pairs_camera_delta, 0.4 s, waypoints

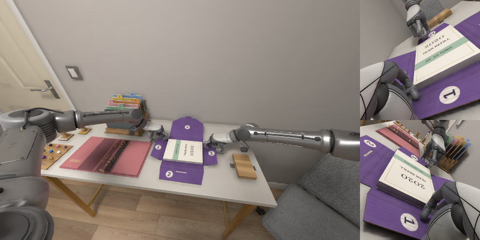R 188 179 696, -15 77 62, -91 -36 23, 25, tips 15 22 121, 17 80 124, 7 47 81, -11 43 72. L -127 132 761, 16 79 59, -98 19 0, 24, tips 15 -22 122, 17 -79 123, 6 -47 80, -11 -44 72. Base. Camera 555, 0 -82 -58

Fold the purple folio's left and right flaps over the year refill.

R: position x=-7 y=-1 z=+0 rotation rx=+0.0 ry=+0.0 rz=+0.1 grip=-1 thumb thumb_x=+0 thumb_y=+1 thumb_z=+1 index index_x=+0 index_y=+0 index_z=+0 middle middle_x=+0 middle_y=+0 middle_z=-1 ring ring_x=+0 ring_y=+0 ring_z=+0 | L: position x=+10 y=+0 z=-1 rotation rx=+0.1 ry=-0.1 rz=+0.0 grip=+1 thumb thumb_x=+0 thumb_y=+0 thumb_z=+0 index index_x=-1 index_y=+0 index_z=+0 middle middle_x=+0 middle_y=+0 middle_z=-1 ring ring_x=+0 ring_y=+0 ring_z=+0 | base forward=+0 left=+0 turn_left=+0.0
